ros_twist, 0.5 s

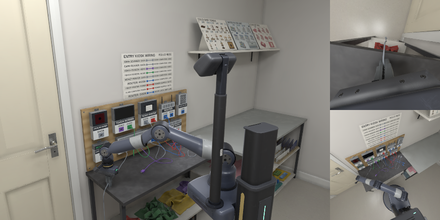R 433 543 13, 0 1 -100, 75 66 0, 3. Base. Camera -828 842 820, 85 -46 -27, -48 -88 0

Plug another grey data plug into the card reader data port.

twist: {linear: {x: 0.012, y: -0.016, z: 0.085}, angular: {x: 0.00, y: -0.01, z: -0.16}}
gripper: {position: 0.000}
cmd_vel: {linear: {x: 0.000, y: 0.000}, angular: {z: 0.000}}
